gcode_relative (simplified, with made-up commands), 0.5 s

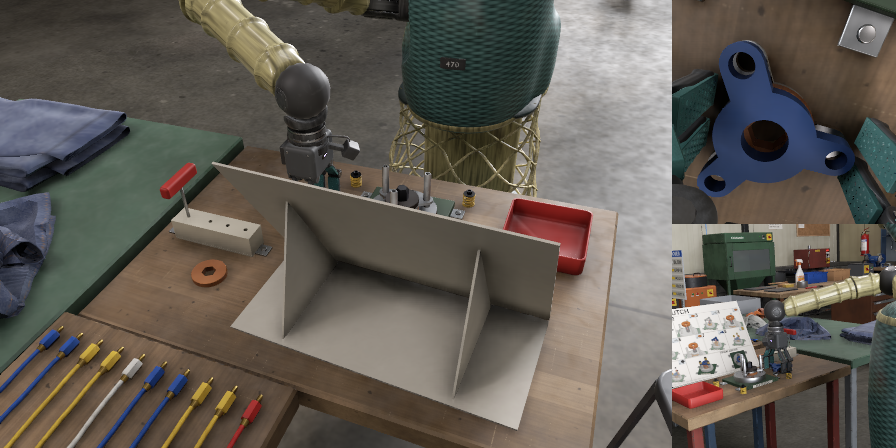R 765 -113 11, 0 0 -100, 100 -3 0, 95. Camera 1534 290 658, -71 -34 -62, -38 92 -7

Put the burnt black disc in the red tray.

G91 G1 X-1.1 Y8.9 Z54.2 A0.1 B-0.1 C-1.8 S94.5
